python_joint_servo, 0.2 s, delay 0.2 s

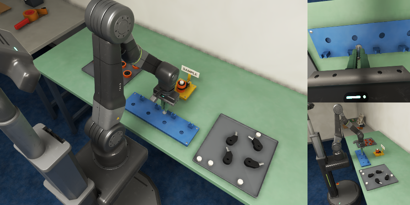R joints 5 21 118 1 42 -5, 358 -89 111, 0 1 -100, 2 100 1, 7. Torso joints 498. Base. Camera -233 -420 982, 52 35 -78, 57 -82 1
arm.servo_j([0.087, 0.359, 2.059, 0.016, 0.724, -0.081])
arm.gripper.move(0.007)
torso.move(0.498)
base.move(0.000, 0.000, 0.000)

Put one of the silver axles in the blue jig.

arm.servo_j([0.377, 0.420, 1.999, 0.001, 0.725, -0.361])
arm.gripper.move(0.000)
